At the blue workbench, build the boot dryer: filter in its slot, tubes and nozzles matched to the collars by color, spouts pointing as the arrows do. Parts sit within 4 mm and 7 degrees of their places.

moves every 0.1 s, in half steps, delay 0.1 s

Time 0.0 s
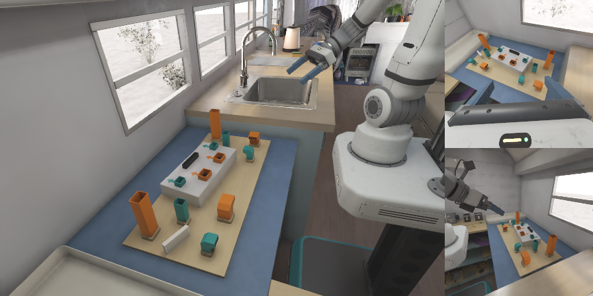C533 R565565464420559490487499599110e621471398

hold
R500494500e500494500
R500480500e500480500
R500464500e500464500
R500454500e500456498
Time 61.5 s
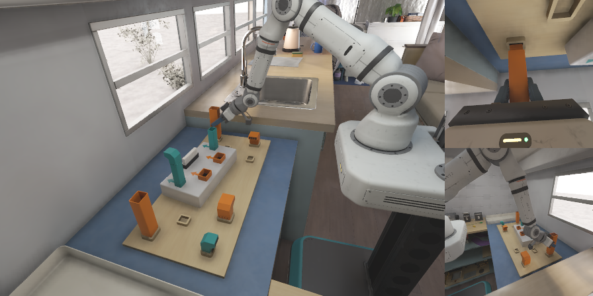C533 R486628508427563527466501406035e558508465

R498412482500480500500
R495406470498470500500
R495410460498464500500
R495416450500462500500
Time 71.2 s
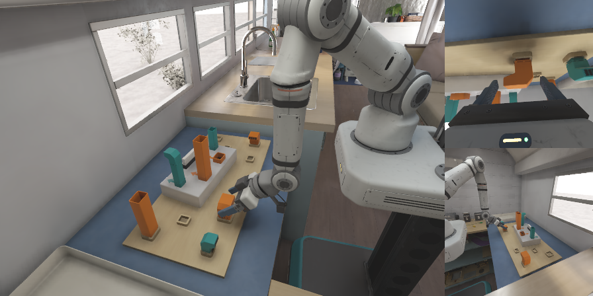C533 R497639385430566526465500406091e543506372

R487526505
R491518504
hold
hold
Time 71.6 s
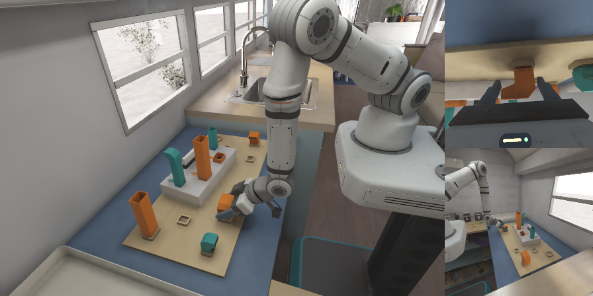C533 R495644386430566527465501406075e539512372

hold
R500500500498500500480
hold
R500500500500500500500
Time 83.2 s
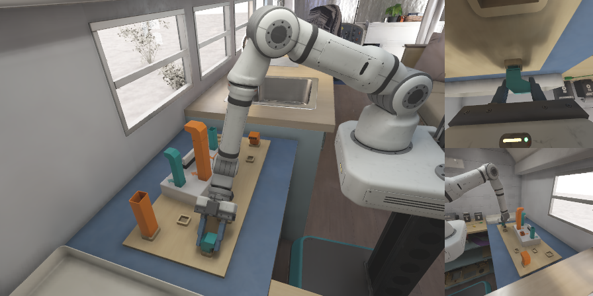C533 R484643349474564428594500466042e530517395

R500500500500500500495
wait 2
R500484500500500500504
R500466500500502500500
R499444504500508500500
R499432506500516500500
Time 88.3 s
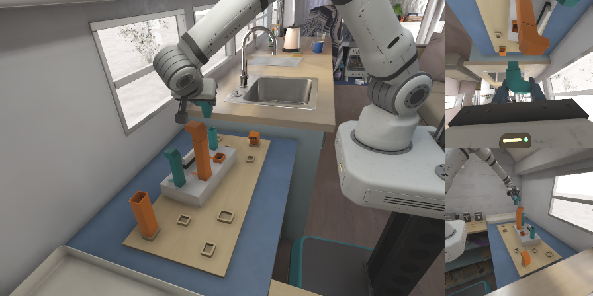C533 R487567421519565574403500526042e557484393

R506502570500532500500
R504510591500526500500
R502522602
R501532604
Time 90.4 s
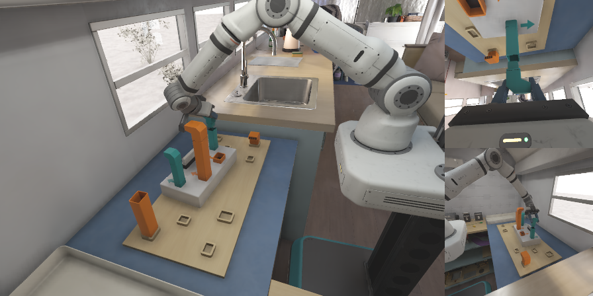C533 R486602469536564568412500547042e537505419

R500516500500500502500
R500512500
R502510500
R502508500
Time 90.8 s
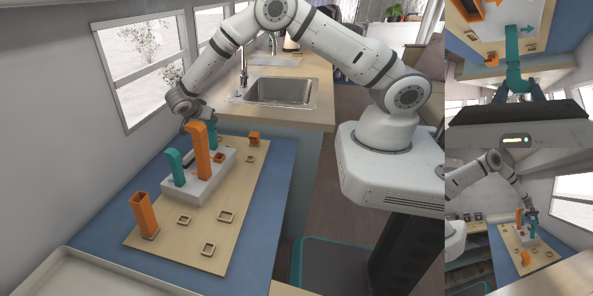C533 R486605469536564568412499547042e536507419

R500510500
hold
hold
hold
R500514500
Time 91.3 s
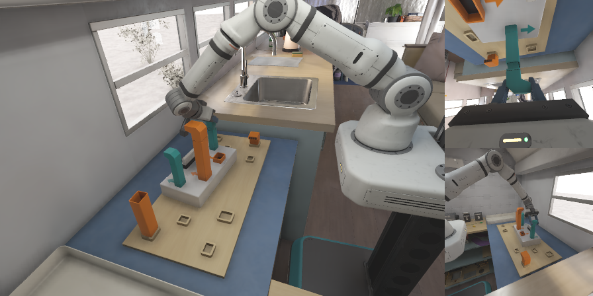C533 R486605469536564568412499547042e535508419

R500520500
R500526500
R500530500
R500532500
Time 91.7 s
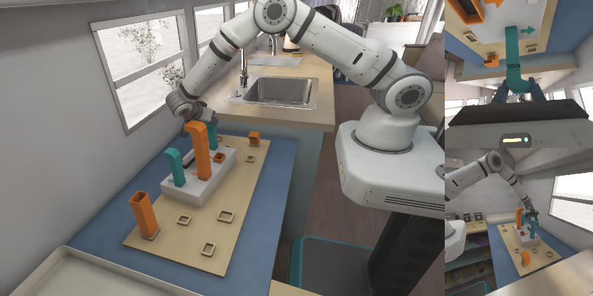C533 R486607469536563569412499547042e535509419

R500532500
hold
hold
R500512500
R502504500498500500525
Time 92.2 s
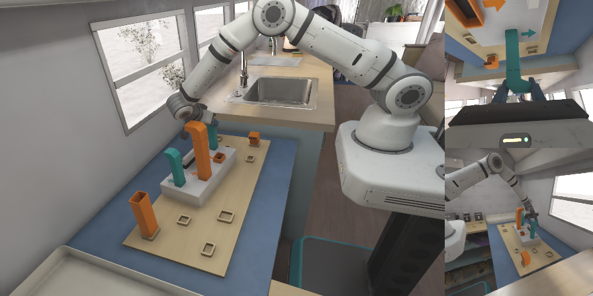C533 R486609469536563569412499547042e534510419

hold
hold
R502502500
R500498500
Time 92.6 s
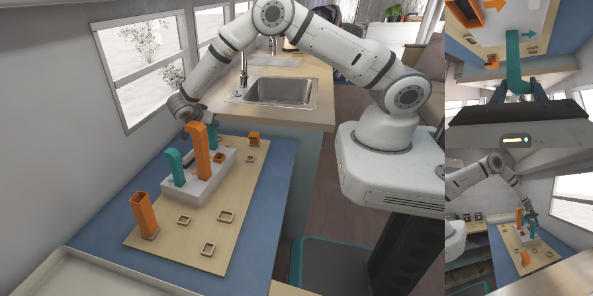C533 R486609469536564568412499547053e534510419

hold
hold
hold
R496488491
R489474480
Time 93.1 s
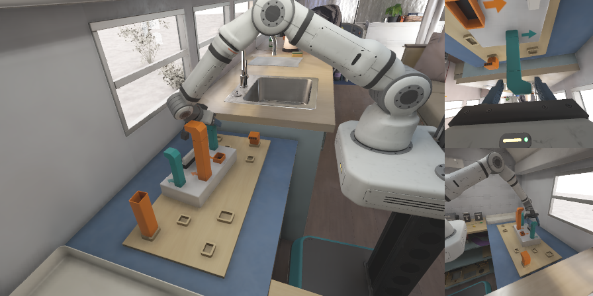C533 R486609469536564568412499547067e534510419

R482456465
R475446452
R466434440
R462430431
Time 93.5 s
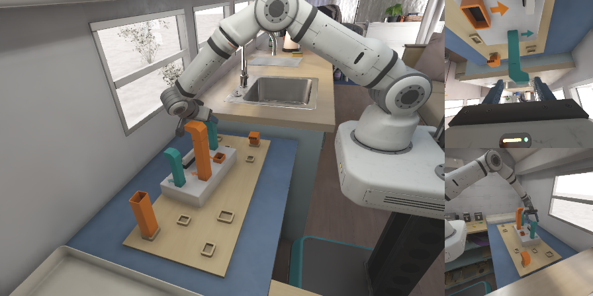C533 R483601462536564568412499547067e535507415

R457430426
R454436422
R451442421500492500500
R449448421500484500500
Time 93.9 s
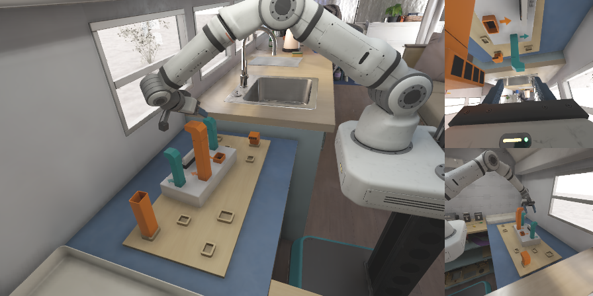C533 R475589449535564568412499547067e536506407

R453458427500474500500
R459470435502466500500
R462480439502462500500
R464486438500460500500
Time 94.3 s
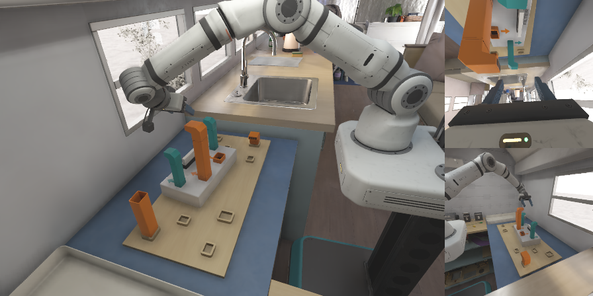C533 R464578432524564573405499531067e536506398

R465494436500460500500
R467500434500460500500
R471506433502462500500
R474514432502462500508
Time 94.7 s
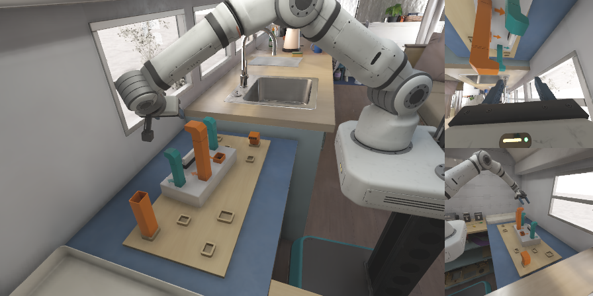C533 R457577419502564577400499503067e540503390

R479522433500460500500
R481528433500460500500
R486532436500462500500
R488538437500462500500
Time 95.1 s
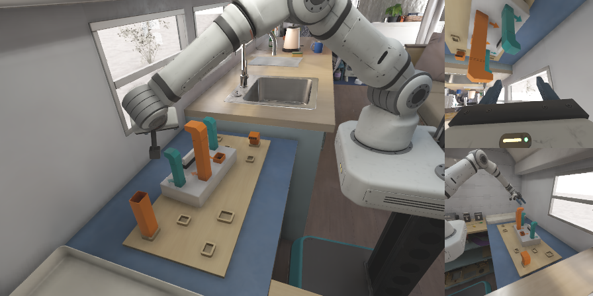C533 R452581405481563576403500476075e543501384

R491542441500460500500
R495546442500460500500
R497550443500462500500
R497552443500462500500
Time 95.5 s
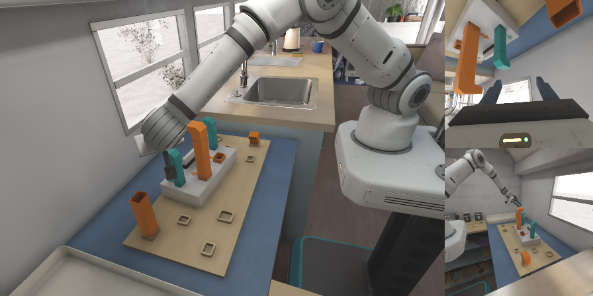C533 R450589392461562568414500450075e545500379

R498554445500460500500
R501554449500460500500
R501556451500462500500
R499556451500462502500
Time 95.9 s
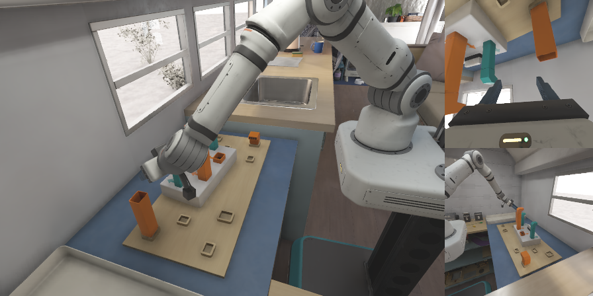C533 R450600381444562555431500428075e546501375

R499558451500460502500
R500560455500460500500
R499564459498466500500
R494564462498474500500
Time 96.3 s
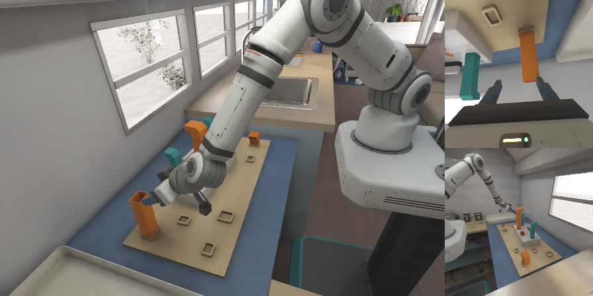C533 R450612371430561537453501412075e544504373

R488554476500484500500
R485534489500492500500
R489514498
R496504501
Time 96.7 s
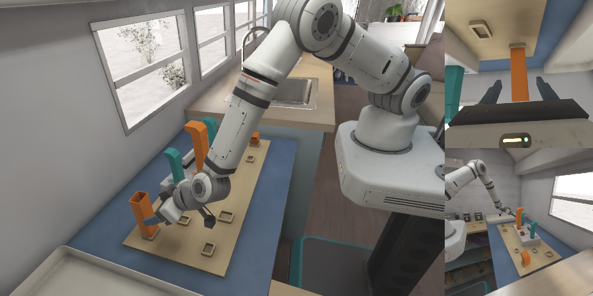C533 R448623365426561528465500406075e540511371

hold
hold
R487508505
R476516510
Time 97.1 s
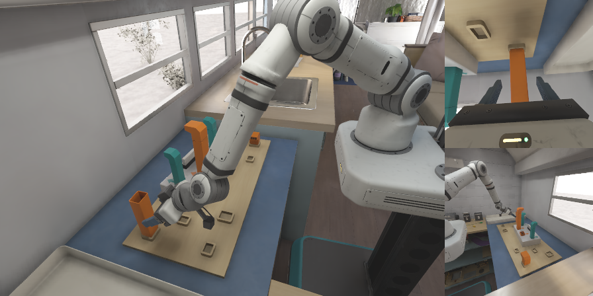C533 R447624366426561527465500406075e540512371

R465526516
R463526517
R465524516
R470522511500500500484
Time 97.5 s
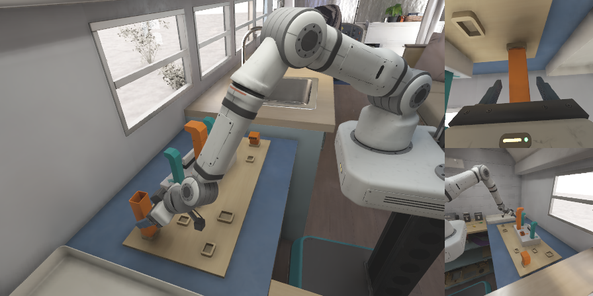C533 R440629369426561528465500406075e536518373

R477518507
R483510506
hold
hold
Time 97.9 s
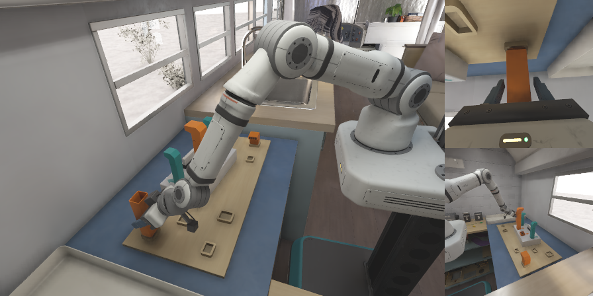C533 R435632370426561528465500406059e533523374

hold
R500500500500500500480
hold
hold
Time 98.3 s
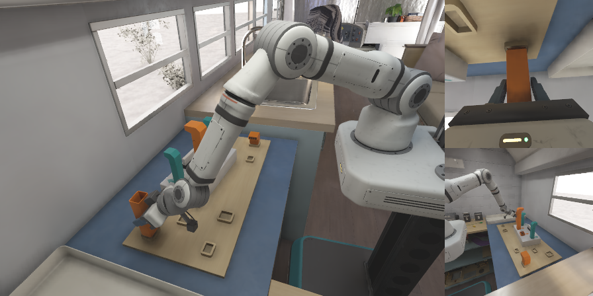C533 R435632370426561528465500406045e533523374

hold
hold
R500498500500500500494
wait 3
R502484500
R504466501
R524450507
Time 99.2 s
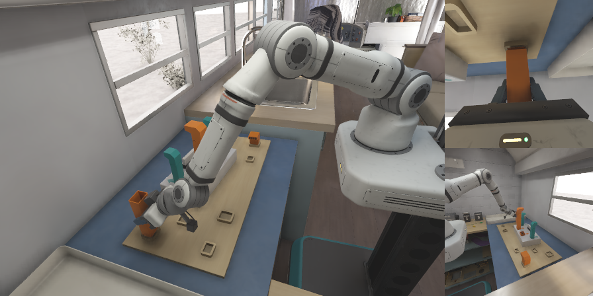C533 R435632370426561528465500406042e533522374

R548446514
R574446520500502500500
R592450526
R602456532500504500500
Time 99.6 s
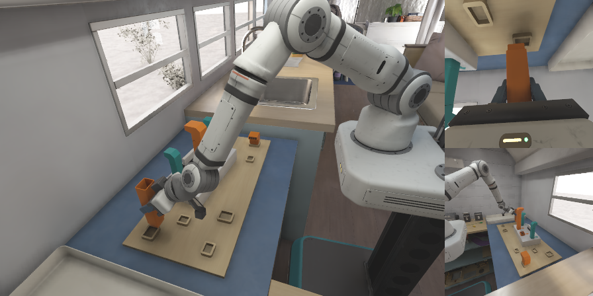C533 R442622372426561527465500406042e539510376

R605462538500506500500
R603466540500506500500
R602468545502506500500
R600468551
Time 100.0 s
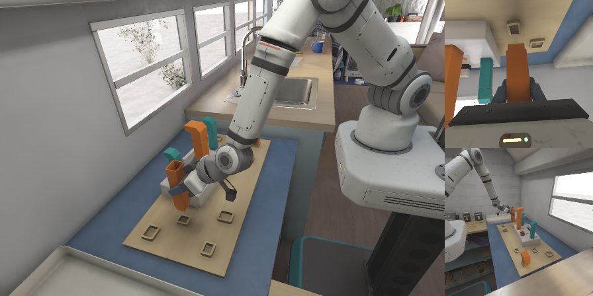C533 R465613380427561530462500407042e549495379

R597470558500506500500
R589472568500506500500
R581474578500506500500
R569476589500506500500
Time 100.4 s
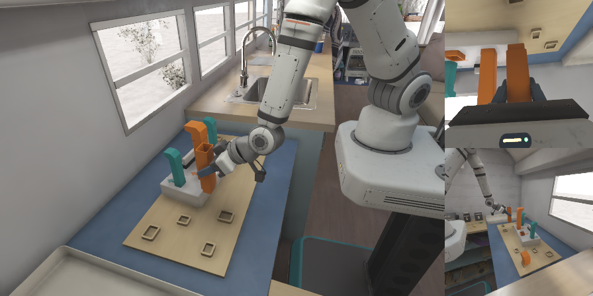C533 R485606392428561532459500409042e559484384

R555480598500506500500
R534484607500506498500
R515488611
R495492614500504500500
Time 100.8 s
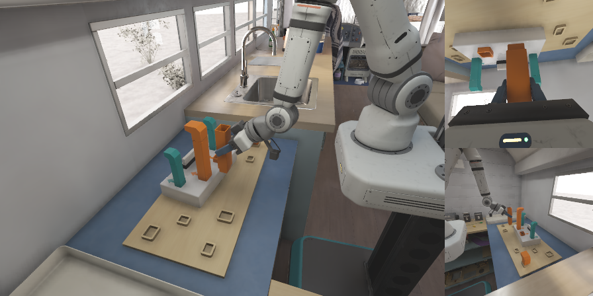C533 R496602411429561535456500410042e565477396

R482496611
R473502598
R474506584502502500500
R479510560
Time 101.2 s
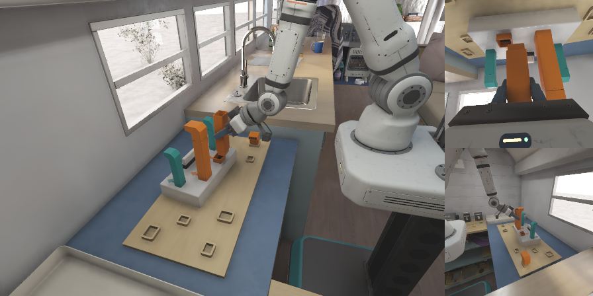C533 R493601434430562536454500411042e564477411

R486510536
R493508516
hold
hold
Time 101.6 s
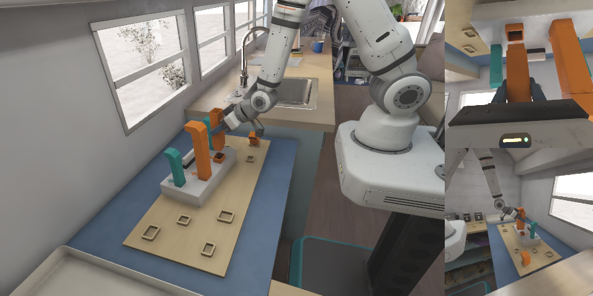C533 R490603443430561537454500411042e561479417

hold
hold
R497520503
R495538505
R495542503498500502500
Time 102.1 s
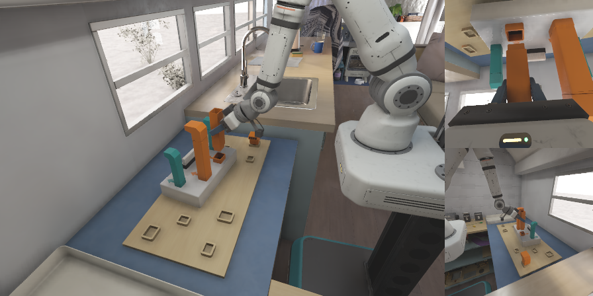C533 R490605443430561537454500411042e560480417

R498530500
R502520500500500500500
R500514500
R500512500
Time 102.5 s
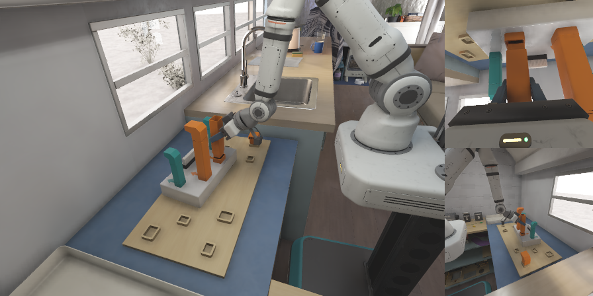C533 R489612444430561537454500411042e554486418

R500510500
R502508500
R500510500
hold
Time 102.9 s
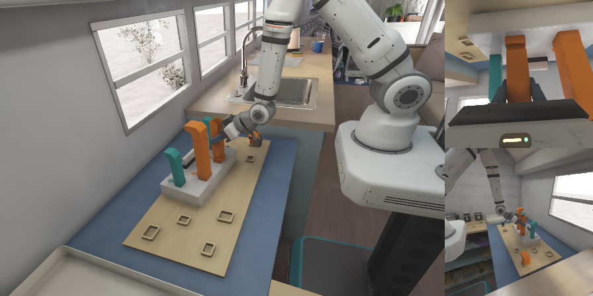C533 R489613444430561537454500411042e552487418

hold
hold
R500512500
R500518500
R498524500
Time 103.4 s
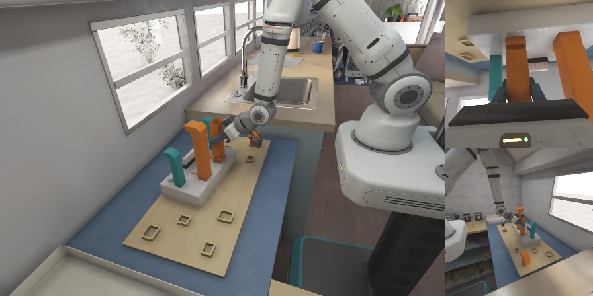C533 R489614444430561537454500411042e551488419

R498524500
R498524500
R498522500
hold
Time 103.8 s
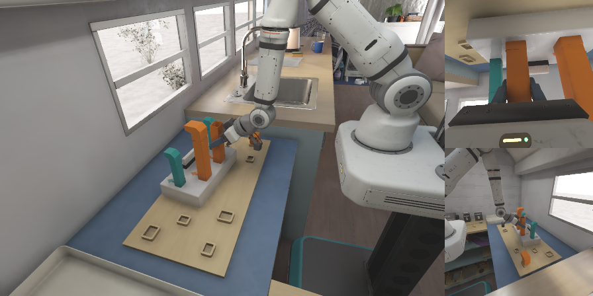C533 R489617444429561537454500411042e549490419

hold
R498512500
R500504500500500498525
R500502500
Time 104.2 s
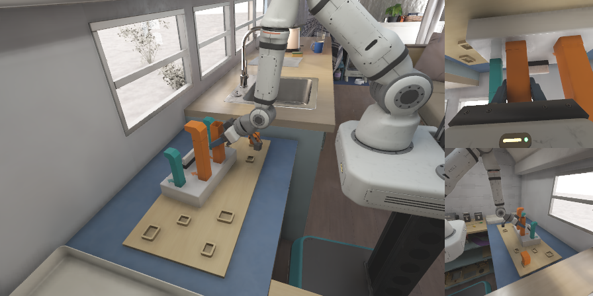C533 R489617444429561537454500411042e549490419

R502502500
hold
hold
hold
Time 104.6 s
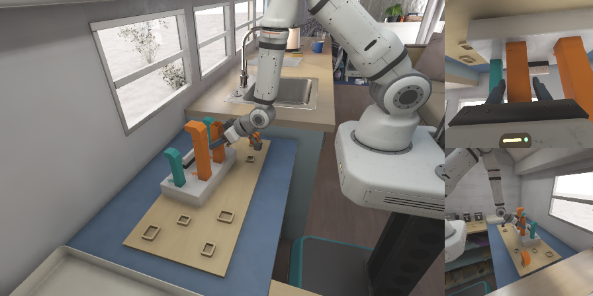C533 R490617444430561537454500411063e549490419

hold
hold
R513496493
R528492488
R549486481498498498500
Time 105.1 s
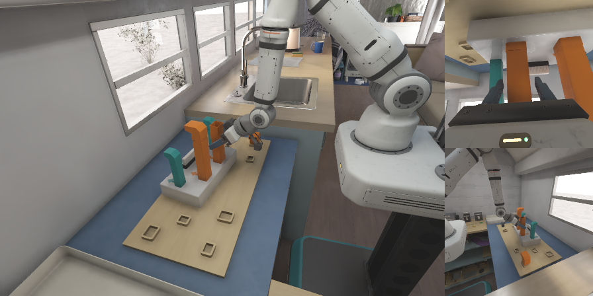C533 R490617444430561537454500411067e550490419

R564482486497496495500
R578484509496494491500
R581490539495492489500
R570502566493492489500
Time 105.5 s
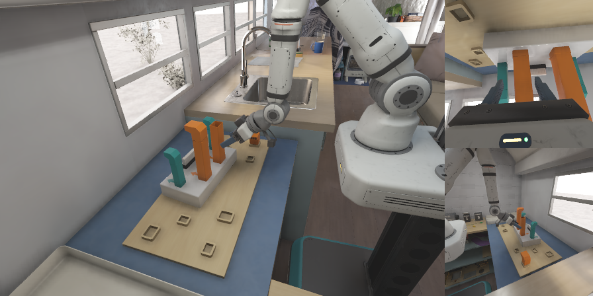C533 R500614441431563534455500411067e556484419

R559510581493492487523
R554518586493492487500
R556522586495492487500
R561526581495492489500
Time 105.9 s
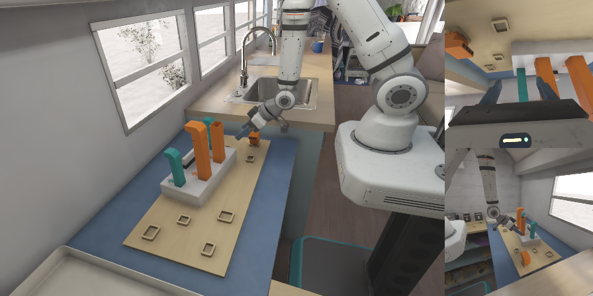C533 R516615457435571527461499408079e565481436

R562528576498494490500
R566532573
R565536571500500498500
R555540563
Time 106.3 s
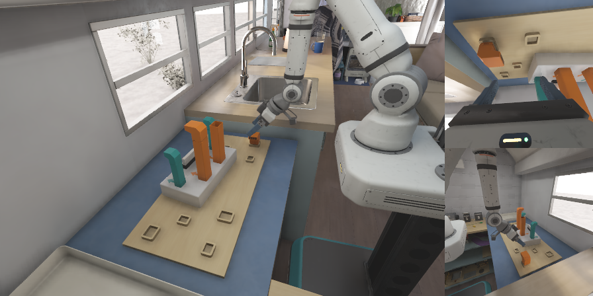C533 R529621473439576522465500406090e573484453

R540542552
R518538535
R502528520
R496516509
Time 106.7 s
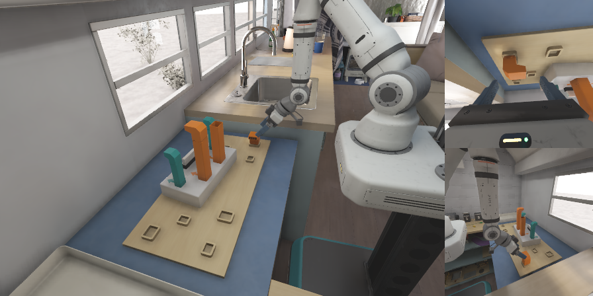C533 R538630484439576522465500406090e577492467

hold
hold
hold
R493510504
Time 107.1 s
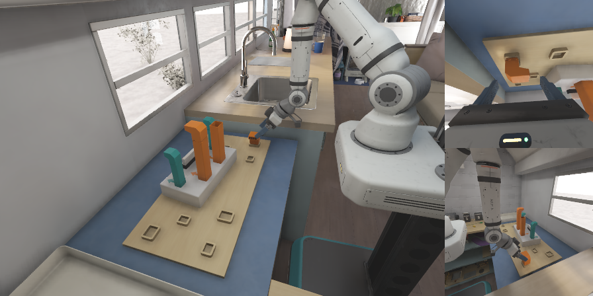C533 R537632485439576522465500406090e576494468

R485520507
R480530511
R478532513
R480532511
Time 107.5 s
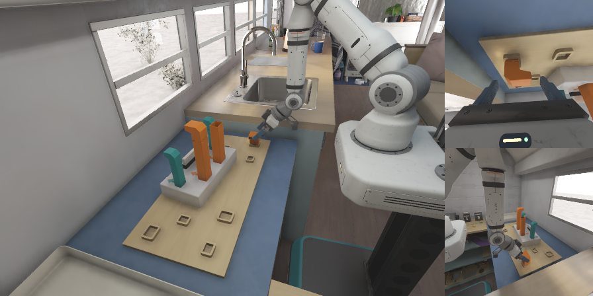C533 R534636487439576522465500406090e573498470

R481526508500500498484
R487520505
R491514504
hold
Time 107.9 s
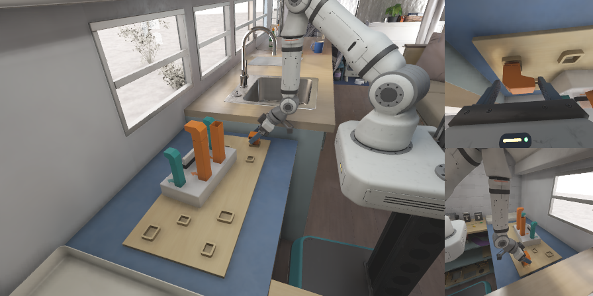C533 R531641489440577522465500406077e569503472

hold
hold
R500500500500500502480
R500500500
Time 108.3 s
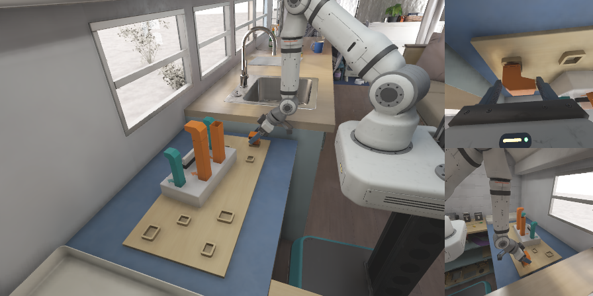C533 R530642489440577522465500406070e569504472

R500500500500500500500
hold
hold
R500498500500500500494
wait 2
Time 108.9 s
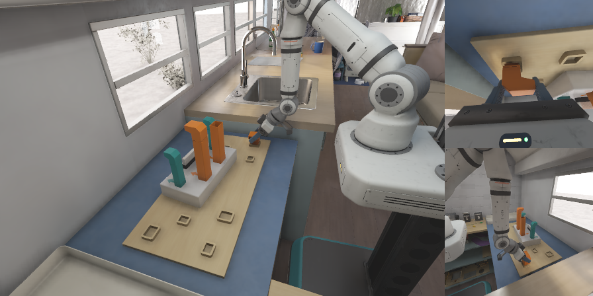C533 R530642489439576522465500406058e568504472

hold
R502484500
R500466498
R492444490500508500500
R482434482500516500500
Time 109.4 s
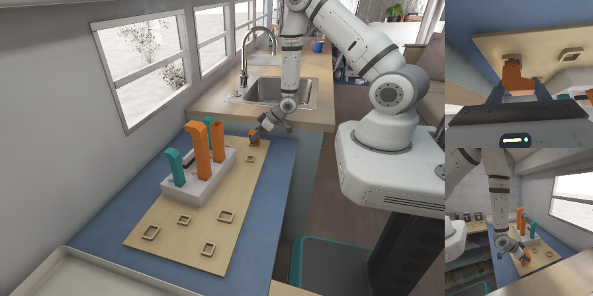C533 R530639489439576522465500406058e570501471

R474434477502526500500
R474440477502534500500
R474444477500540500500
R477446479500540500500
